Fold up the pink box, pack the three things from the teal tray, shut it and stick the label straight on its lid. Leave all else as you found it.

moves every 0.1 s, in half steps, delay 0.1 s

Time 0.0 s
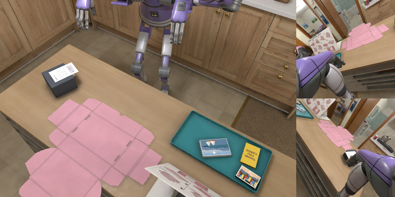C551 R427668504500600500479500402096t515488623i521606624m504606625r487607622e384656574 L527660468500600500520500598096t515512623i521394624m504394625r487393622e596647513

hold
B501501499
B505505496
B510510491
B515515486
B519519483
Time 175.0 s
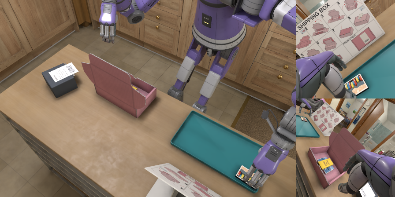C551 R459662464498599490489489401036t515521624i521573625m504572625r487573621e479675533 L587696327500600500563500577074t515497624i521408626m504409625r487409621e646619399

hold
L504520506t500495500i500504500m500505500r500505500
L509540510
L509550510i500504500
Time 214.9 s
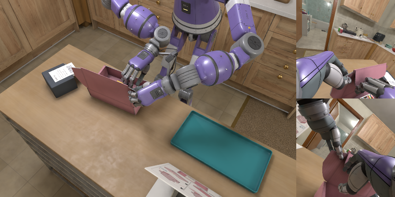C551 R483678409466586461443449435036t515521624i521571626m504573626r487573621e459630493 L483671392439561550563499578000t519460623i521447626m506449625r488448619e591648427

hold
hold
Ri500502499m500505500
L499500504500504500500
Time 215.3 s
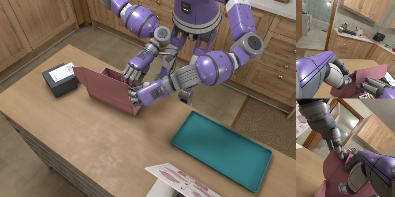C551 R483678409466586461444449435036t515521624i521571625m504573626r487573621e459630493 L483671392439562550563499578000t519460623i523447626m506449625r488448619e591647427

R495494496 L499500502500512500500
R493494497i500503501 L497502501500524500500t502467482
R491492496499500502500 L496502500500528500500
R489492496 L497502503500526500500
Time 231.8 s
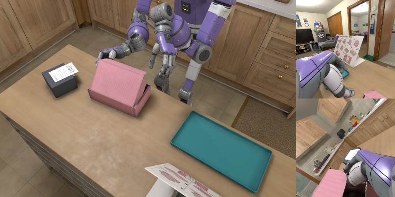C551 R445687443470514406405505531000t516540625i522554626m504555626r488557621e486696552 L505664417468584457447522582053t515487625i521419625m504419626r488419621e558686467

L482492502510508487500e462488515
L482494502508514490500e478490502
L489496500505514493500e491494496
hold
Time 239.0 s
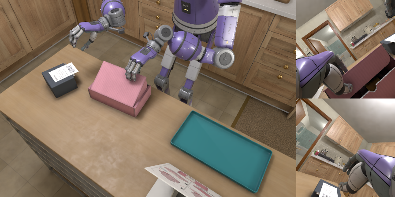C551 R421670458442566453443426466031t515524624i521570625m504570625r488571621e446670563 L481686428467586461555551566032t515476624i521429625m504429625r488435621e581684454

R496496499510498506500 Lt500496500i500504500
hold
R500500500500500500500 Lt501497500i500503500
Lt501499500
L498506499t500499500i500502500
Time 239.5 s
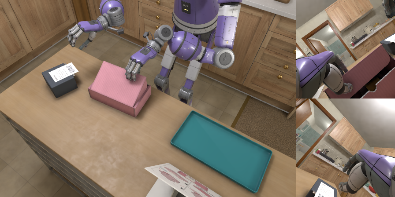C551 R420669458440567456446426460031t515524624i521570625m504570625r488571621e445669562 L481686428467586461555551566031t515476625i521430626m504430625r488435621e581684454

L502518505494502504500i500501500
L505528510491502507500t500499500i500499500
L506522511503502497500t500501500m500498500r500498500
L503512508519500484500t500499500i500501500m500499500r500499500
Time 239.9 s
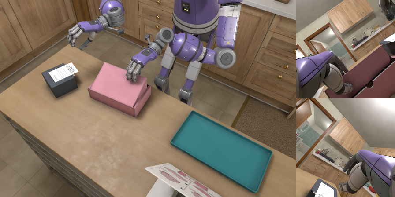C551 R420669458440567456446426460031t515524624i521570625m504570625r488571621e445669562 L481689429465584458554555563033t515477625i521428626m504429625r488434622e584685456

L500506504528500477500t500500499i500501500e468482477
L502508505532500474500t500502500i500499500m500499500r500498500
L502506505530502473500t500507500i500494499m500494500r500490500
L502508505530502473500t500503500i500498499m500497500r500493500
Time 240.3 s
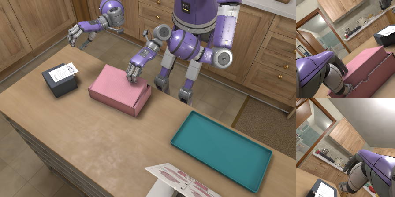C551 R420669458440567456446426461031t515524624i521570625m504570625r488571621e445669562 L483691431479595476562532572037t515478625i521426626m504426626r488432622e578683453

L501508503530500473500t500505499i500495499m500495499r500492500
L499510502529500475500t500503500i500498500m500496500
L498510499529500475500
L497508497529500475500m500500501
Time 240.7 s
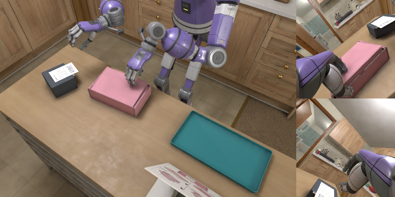C551 R420669458440567456446426461031t515524624i521570625m504570625r488571621e445669562 L483693433497600496565505576049t515484624i520421625m504419625r488422622e570679451

L497510497526500478500i501501500m500502500
L497512497519500484500e478480485
L498510499510500491500m500503500e492484486
L501500498t500497500i500502500m500502500r500503500
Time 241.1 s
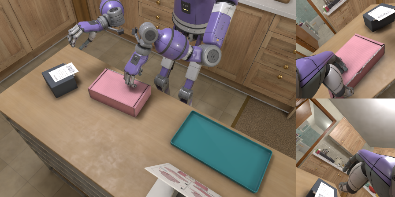C551 R420669458440567456446426460031t515524624i521570625m504570625r488571621e445669562 L483694433511599513565483575048t515484625i521421625m504421625r488422622e562675448

L501472498t500491500i500508500m500507500r500508500
L501444492499504502500t500493500i500511500m500511500r500505500
L499440476499516504500t501491498i500504499m500503499r500504500
L501460458496528505500t500499500i499500500m500501500r500502500
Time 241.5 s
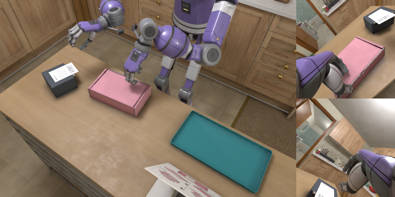C551 R420669458440567456446426461031t515524624i521570625m504570625r488571621e445669562 L483687432511599513566483573032t515477625i521430625m504429625r488428622e561672446

L501478447495534507500t500499500i500500501m500501500r500504500
L502488445496536509500t501488497i500508499m500505499
L501490447496536509500t500499500i500501500m500501500
L501490447496536509500t500497499i500502499m500501500
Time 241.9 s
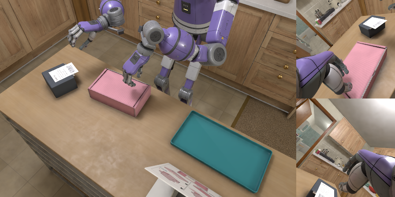C551 R420669458440567456446426461031t515524624i521570625m504570625r488571621e445669562 L484683421509599508583489555022t516469623i521434625m504431624r488432622e564667441

L503492448495536509500t500489497i500507498m500504499
L503492448495536507500t500501500i500500501m500500501
L502492445495536507500t500494499i500503500m500502500
L501492449497534507500t499509503i500496502m500499501
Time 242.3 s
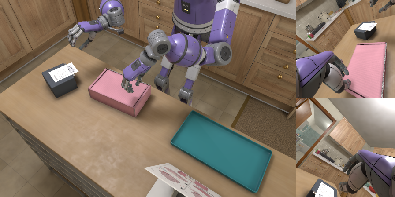C551 R420669458440567456446426461031t515524624i521570625m504570625r488571621e445669562 L484681410505600503595495531017t516466622i521435625m504432625r488432622e568663437

L501492458497528507500
L503494469498520506500
L502496484497512503500t500503500i500499500
L500500494
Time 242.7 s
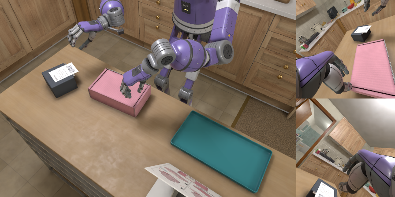C551 R420669458440567456446426461031t515524624i521570625m504570625r488571621e445669562 L484679401500600501599500514025t515473625i521433626m504432625r488432622e568659434

hold
hold
R496534499495500509500t500503500i500498500m500497500r500498500
R493570497487500516500i500499500m500499500r500497500e525530514
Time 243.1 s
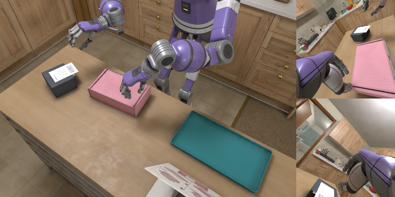C551 R420669458439566456447425461030t515524624i521570625m504570625r488571621e445669562 L484679401500600500599500513026t515473624i521433626m504432625r488432622e568659434

R491600495482500523500t501508498i500496499m500498499e536540512
R490602494482500525500t500503500i500496500m500497500r500497500e539540500
R484588487486498520500t500502500i500499500m500499500r500497500
R476564480493498512500t500505499i500498500m500498500
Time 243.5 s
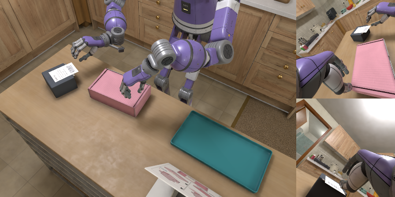C551 R417688457430550449459414470021t515530624i521566625m504566625r488567621e451676564 L484679401500600500599500513026t515474624i521433626m504432625r488432622e568659434

R468536477t500499500i500501500m501500500
R471522480t500504499i500497499m500498499
R481510488t499497501i500500501m500499500
Rt500501500i500499500
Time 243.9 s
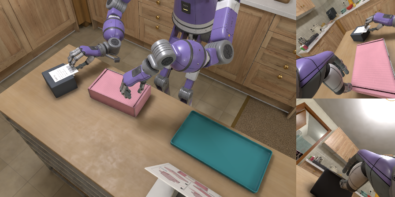C551 R411695452429547448463412472017t515532623i521564624m504565625r488565621e454679559 L484679401500600500599500513026t515474624i521433626m504432625r488432622e568659434

R500500500t501507498i500496499m500498499
Rt500500501i500498500m500498500r500498500
Rt499501501i500498501m500496501r500496500
Ri500498501m500497501r500496500
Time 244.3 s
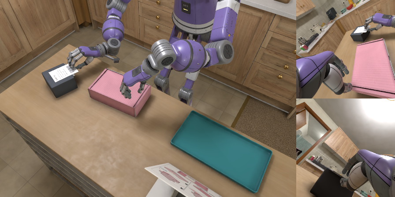C551 R411695452429547448463412472014t516534624i521562625m504563625r488564621e454679558 L484679401500600500599500513026t515474624i521433626m504432625r488432622e568659434

Rt500503500i500496500m500496500r500496500
Rt500504500i500494500m500495500r500496500
Ri500495500m500495500r500496500
Rt500503500i500495500m500495500r500496500
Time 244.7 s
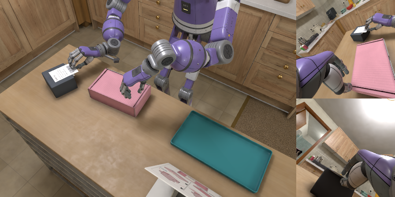C551 R411695452429547448463412472006t515536624i521557626m504558625r488559621e454679558 L484679401500600500599500513026t515474624i521433626m504432625r488432622e568659434

Rt500504500i500494500m500495500r500496500
Rm500495500r500496500
Rt500502500i500498499m500499499r500495500
Rt501507497i499495497m500498498r500493500
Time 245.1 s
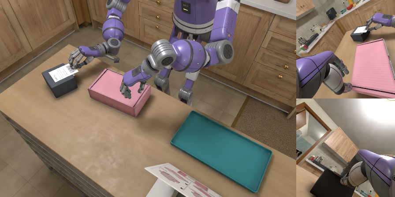C551 R411695452429547448463412472001t515537625i521553626m504553626r488554621e454679558 L484679401500600500599500513026t515474624i521433626m504432625r488432622e568659434

Rt502514495i499492497m500497498
Rt502518493i499490496m500495498r500498499
Rr500497498
Ri499490496m501495498
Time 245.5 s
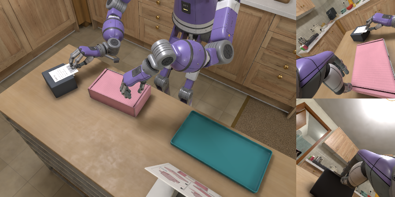C551 R411695452428547448463412472000t515539624i521552625m504553625r487551622e454679558 L484679401500600500599500513026t515474624i521433626m504432625r488432622e568659434

hold
Rr501497499
R500500500
R500482500
R500456500
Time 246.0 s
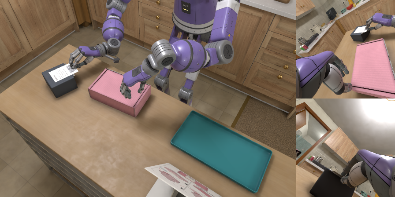C551 R411695452428547448463411472000t515540624i521552625m504553625r487550622e454679558 L484679401500600500599500513026t515474624i521433626m504432625r488432622e568659434

R500424500498500499500e477478508
R506400500e471472508
R520398493500496500500t501513495i499490496m500495497
R541414484500490500500 L500500500
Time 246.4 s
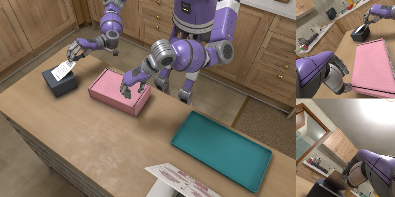C551 R411681452429547448463411472000t515542623i521552625m505553625r488548621e450675560 L484679401500600500599500513026t515474624i521433626m504432625r488432622e568659434

R567452472500482500500
R592488463500476500500e508510484
R602508458500474500500e517516479
R604512459499474502500e520520476
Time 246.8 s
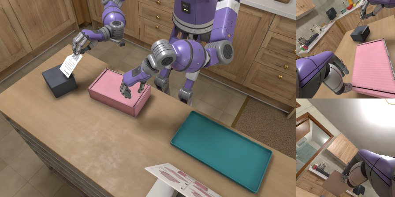C551 R425670447435547440466412468000t515542623i521552625m504552625r488548621e449674558 L484679401500600500599500513026t515474624i521433626m504432625r488432622e568659434

R604512459500474500500e523520474
R604512459500474500500e522520470
R602510458498474499500e523518468
R594514461500476500500e523518468
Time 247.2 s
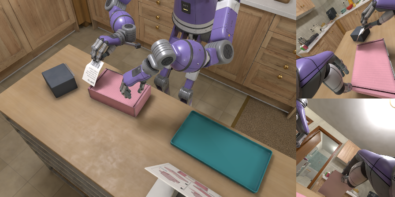C551 R447672437447547429473412462000t515542623i521552625m504552625r488548621e454678552 L484679401500600500599500513026t515474624i521433626m504432625r488432622e568659434

R574508469500480500500e518512475
R551506479500486500500e511508483
R526504489
R508502497
